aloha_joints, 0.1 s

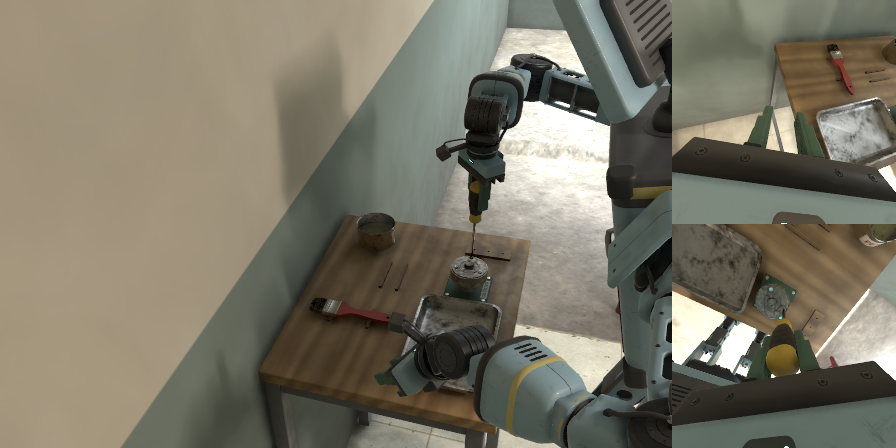R joints 104 35 -81 119 -85 98 44, 371 -118 228, 1 0 -100, 66 -75 1, 29. L joints 41 92 -40 127 -110 35 21, 438 367 180, 64 -30 -71, -42 -91 1, 31. Torso joints 496. Base. Camera 209 1133 1053, 30 -76 -57, -94 -33 -7
[0.707, 1.613, -0.706, 2.224, -1.926, 0.611, 0.360, 0.28, 1.808, 0.609, -1.422, 2.084, -1.491, 1.703, 0.763, 0.26, 0.496, 0.000, 0.000, 0.000]

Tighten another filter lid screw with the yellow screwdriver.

[0.708, 1.614, -0.705, 2.224, -1.925, 0.610, 0.359, 0.28, 1.811, 0.604, -1.426, 2.080, -1.487, 1.695, 1.274, 0.01, 0.496, 0.000, 0.000, 0.000]
